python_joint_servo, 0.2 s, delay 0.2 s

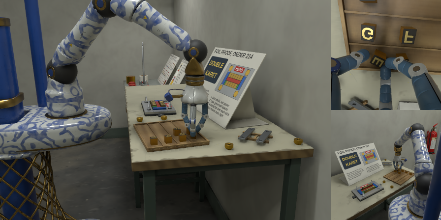R joints 40 40 14 86 -11 56 -95, 512 -265 35, -1 0 -100, 31 95 0, 20, tips 0 -38 147, 7 3 146, -7 4 147. Torso joints 507. Base. Camera 291 -1189 359, 13 96 -26, 99 -14 -2
arm.servo_j([0.697, 0.699, 0.249, 1.504, -0.196, 0.970, -1.650])
arm.gripper.move(0.020)
arm.move_thumb(0.000, -0.038, 0.147)
arm.move_index(0.007, 0.003, 0.146)
arm.move_middle(-0.007, 0.004, 0.147)
torso.move(0.507)
base.move(0.000, 0.000, 0.000)

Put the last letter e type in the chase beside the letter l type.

arm.servo_j([0.697, 0.699, 0.249, 1.506, -0.196, 0.969, -1.649])
arm.gripper.move(0.016)
arm.move_thumb(0.000, -0.028, 0.146)
arm.move_index(0.008, 0.008, 0.147)
arm.move_middle(-0.006, 0.003, 0.147)
